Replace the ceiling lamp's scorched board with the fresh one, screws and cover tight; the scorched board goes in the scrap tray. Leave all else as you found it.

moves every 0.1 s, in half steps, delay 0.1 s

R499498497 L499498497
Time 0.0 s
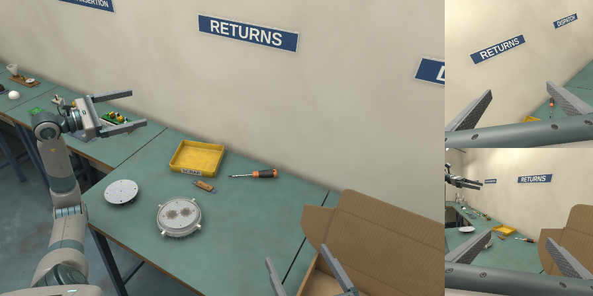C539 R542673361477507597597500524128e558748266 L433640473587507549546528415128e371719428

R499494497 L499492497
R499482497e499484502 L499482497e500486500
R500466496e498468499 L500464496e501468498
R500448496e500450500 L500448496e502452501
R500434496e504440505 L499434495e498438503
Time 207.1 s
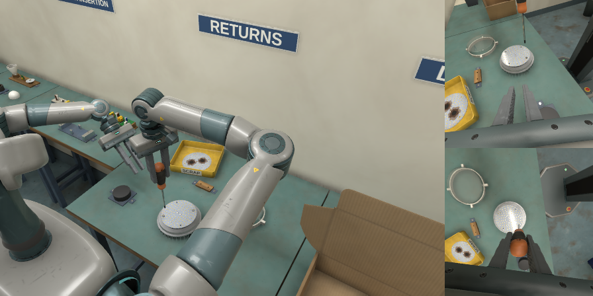C539 R449682434498600501424499435032e527625392 L422712474553571453432501426019e314649463

R485554510
R496538502 L503498495502500501500
L500498496
R499506497
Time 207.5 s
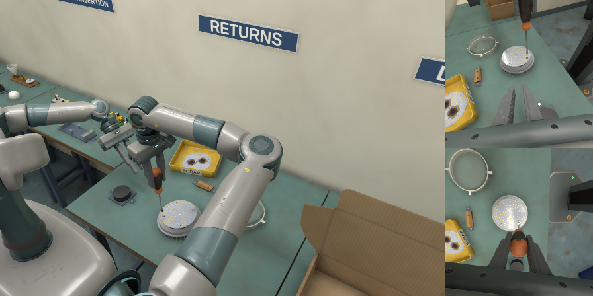C539 R447690437499600500432499426032e522631397 L422712474553570453433500426019e314649463

hold
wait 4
L502498497
L505498496
hold
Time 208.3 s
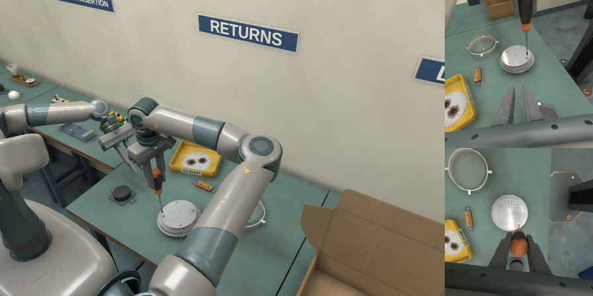C539 R446691437499600500432500426032e522632397 L422712474553571453433500426019e314649463

L503496495
hold
hold
hold
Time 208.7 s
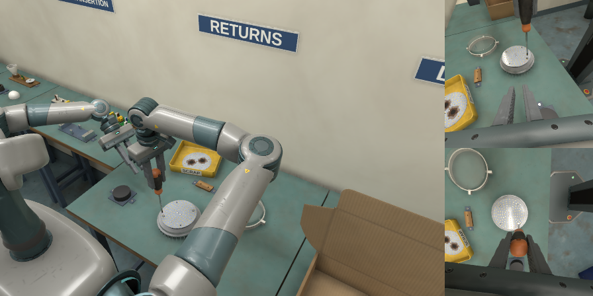C539 R446691437499600500432499426032e522632397 L422712474553571453433500426019e314649463

R502506497501498498500
R502512497
R502518497
R502516497500500500500
R501514498
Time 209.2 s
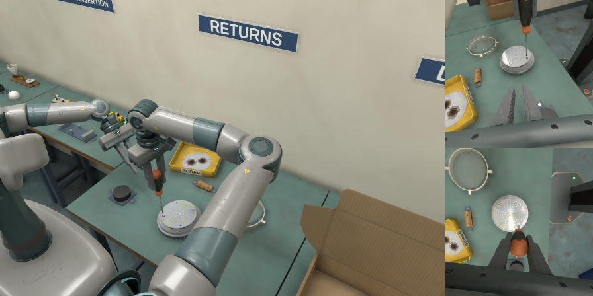C539 R447693437500600501433500426032e522632397 L422712474553571453433500426019e314649463

R501510498
R499508497
R500506496500504500500
R500506496500524500500
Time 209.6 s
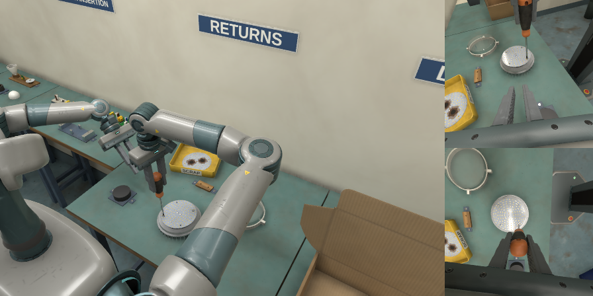C539 R447695437499600500433500426032e522634397 L422712474553571453433500426019e314649463

R500506496500550500500
R500508496500584500500
R499508497500610500500
R499508497500626500500
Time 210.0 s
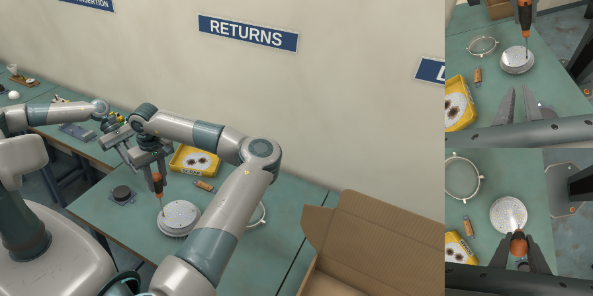C539 R447695437500600501417500444032e522633397 L422712474553571453433500426019e314649463

R499506497500632500500e499482497
R499506497500634500500
R499506497502636501500
R499506497502636501500
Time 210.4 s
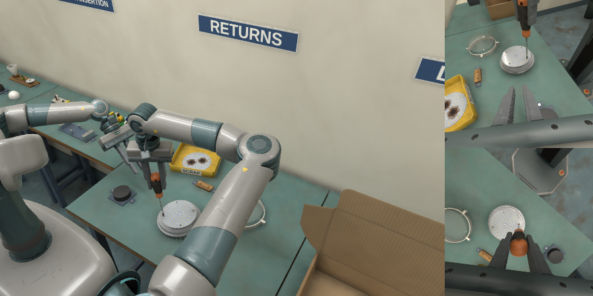C539 R446695437500600501401500513032e521630397 L422712474553571453433500426019e314649463

R499506497500636500500
R501506498500636500500
R500506500500636500500e491478500
R501506498500636500500
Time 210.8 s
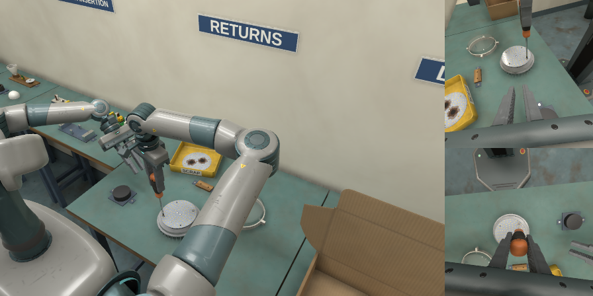C539 R446695437501600501438500578032e520626397 L422712474553571453433500426019e314649463

R501506498500636500500
R501506498502638501500
R501506498500634500500
R501506498500618500500
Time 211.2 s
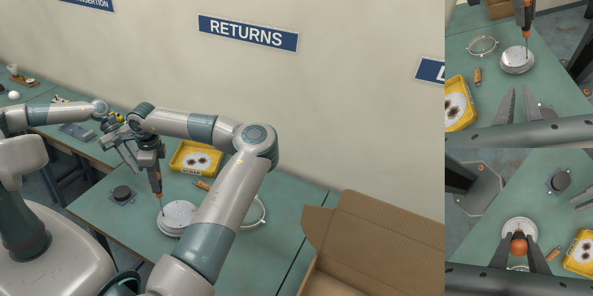C539 R446695437501600500511500599032e519622396 L422712474553571453433500426019e314649463

R501506498500594500500e492480498
R501506498500560500500
hold
hold
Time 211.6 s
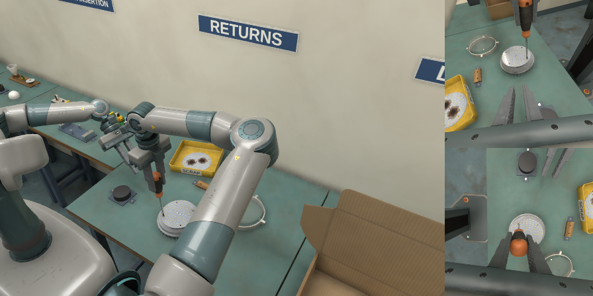C539 R446695438501600499563500578032e518618395 L422712474553571453433500426019e314649463

R502506497502504501500
hold
hold
hold
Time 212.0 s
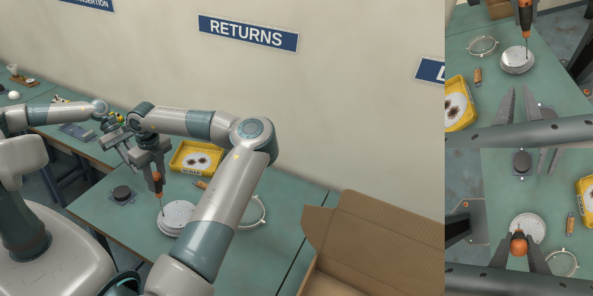C539 R446695438501600499567500574032e518617395 L422712474553571453433500426019e314649463

R501506498500528500500
R501506498500556500500
R502506497500578500500
R502506497502584501500
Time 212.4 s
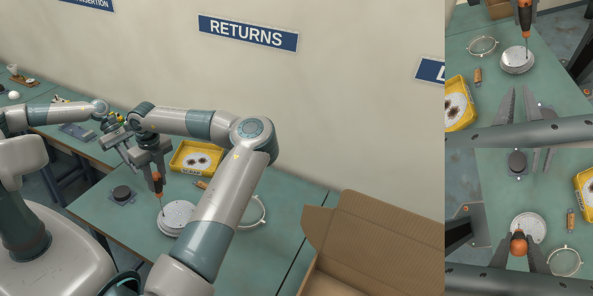C539 R446695438501600499576500565032e518617395 L422712474553571453433500426019e314649463

R502506497500586500500
R502506497500588500500
R502506497500588500500
R502506497500588500500
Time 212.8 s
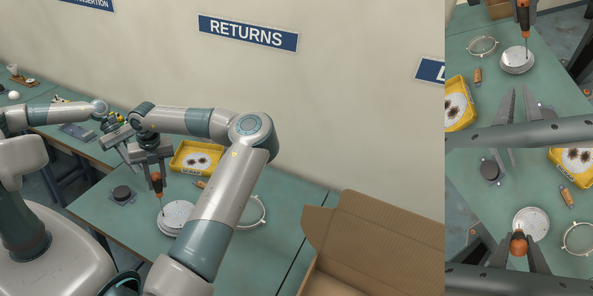C539 R446695438500600499597500523032e517613394 L422712474553571453433500426019e314649463

R502506497500588500500
R502506497500588500500
R502506497500588500500
R502504497500588500500e487472495
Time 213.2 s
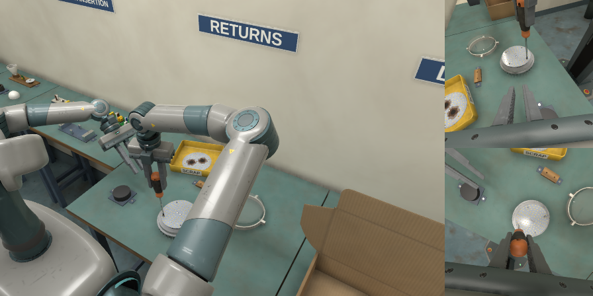C539 R447695438500600499596500473032e517610393 L422712474553571453433500426019e314649463

R502504497501588498500
R501504494501588498500
R500504496501588498500
R502504497500588500500
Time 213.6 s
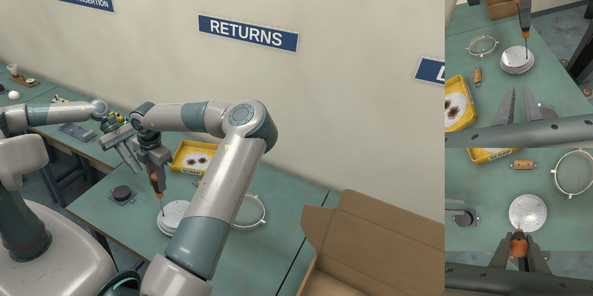C539 R447695438499600499572500430032e515605392 L422712474553571453433500426019e314649463

R502504497500588500500
R502504497500586500500
R499498497500480500500
hold
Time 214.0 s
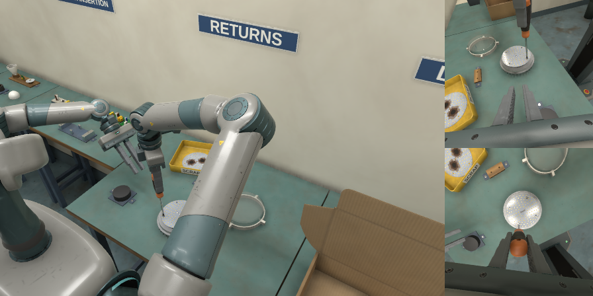C539 R447695438499600499531500405032e512600390 L422712474553571453433500426019e314649463

R501498498
hold
hold
R501502494
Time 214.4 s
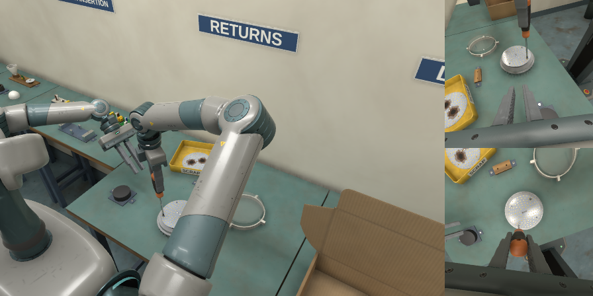C539 R447695438499600499548499412032e513602391 L422712474553571453433500426019e314649463

R503504495503500499500
R503504495502510501500
R503506495502522501500
R502506497500538500500
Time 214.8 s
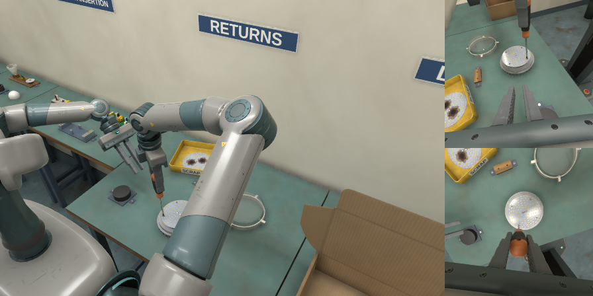C539 R447695437499600500548500412032e514602391 L422712474553571453433500426019e314649463

R502506497500550500500
R502506497500556500500
R502506497500558500500
R502506497500554500500
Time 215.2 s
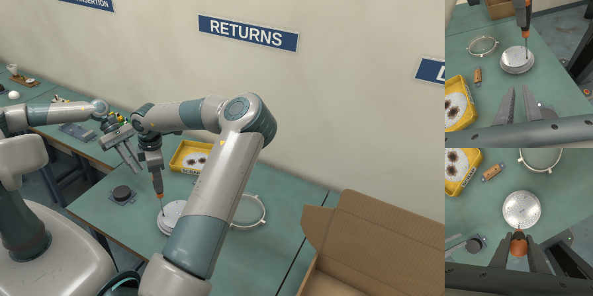C539 R447695437498600500526501403032e513599390 L422712474553571453433500426019e314649463

R502506497500546500500
R500506496500532500500
hold
hold
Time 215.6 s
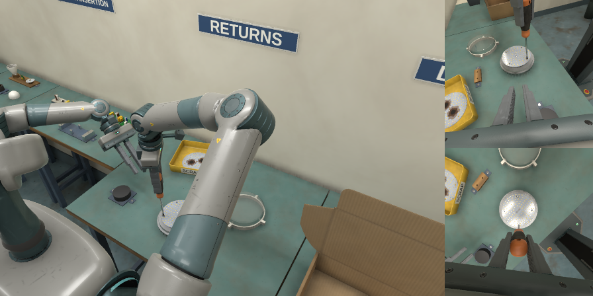C539 R447695437498600501501501400032e512597389 L422712474553571453433500426019e314649463

hold
hold
R502476497500498500500
R504452498500488500500
R507436499500452500500
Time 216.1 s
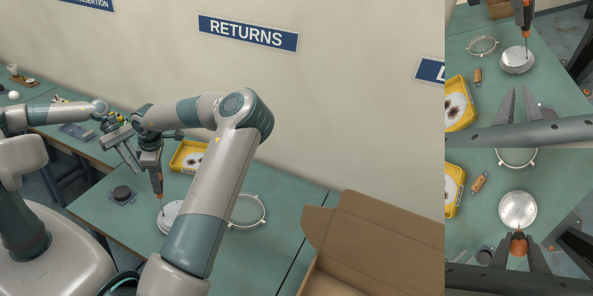C539 R447695437498600501499501400032e511596389 L422712474553571453433500426019e314649463

R513446498501416498500
R520468502501386498500
R523488504503370499500
R525498505503364499500
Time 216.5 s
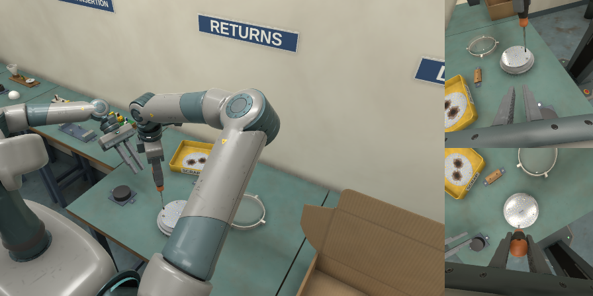C539 R449687437499600501537501407032e515597387 L422712474553571453433500426019e314649463

R524502502503362499500
R524502502503362499500e530550508
R522504501501360498500
R523504504501360498500
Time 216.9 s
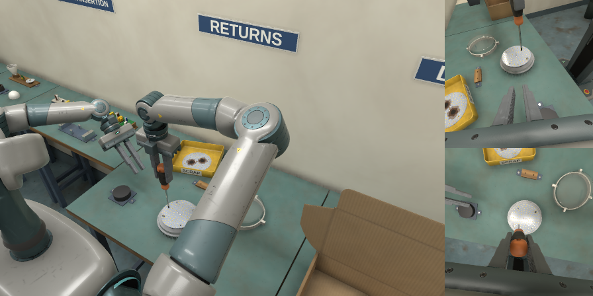C539 R453687438499600501592501460032e522606388 L422712474553571453433500426019e314649463

R524504502501360498500
R523504504503360499500
R524502502503360499500
R524502502503360499500
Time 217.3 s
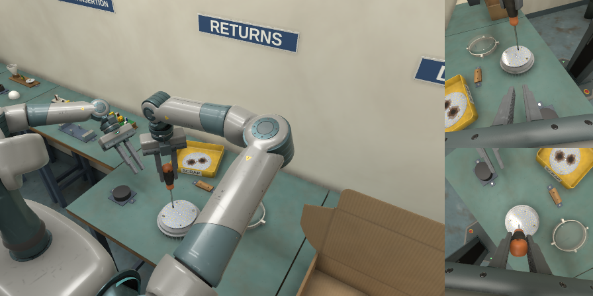C539 R456688439499600500596501529032e526613389 L422712474553571453433500426019e314649463

R524502502501362498500e518538501
R523502504501362498500e516534500
R523504504501362498500e513534501
R523502504503360499500e516538500
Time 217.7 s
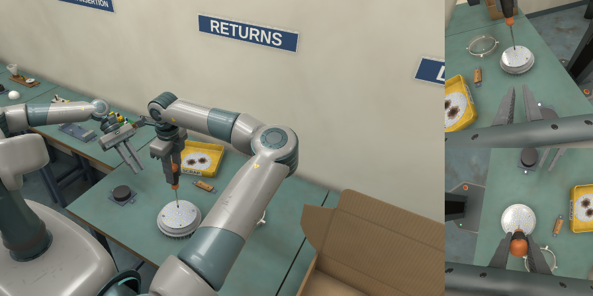C539 R460688440499600501537500593032e529620389 L422712474553571453433500426019e314649463

R524504502501360498500e513536501
R524502502501360498500e514534499
R524502502501360498500e512532500
R522502501501360498500e513530498
